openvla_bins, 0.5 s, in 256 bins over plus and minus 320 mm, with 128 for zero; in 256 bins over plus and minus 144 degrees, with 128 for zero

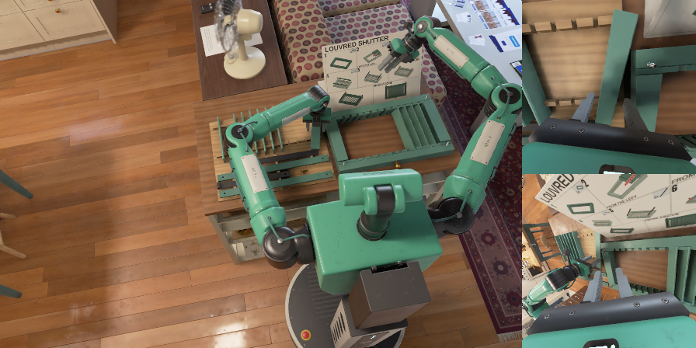R 473 -406 1543, -49 48 72, 86 13 50, 26. L 232 -193 1704, 9 45 89, 99 5 -12, 54. Base. Camera 1504, -10 -46 -88

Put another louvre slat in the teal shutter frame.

128 128 128 128 128 128 60 129 135 136 128 128 128 126 128 128 128
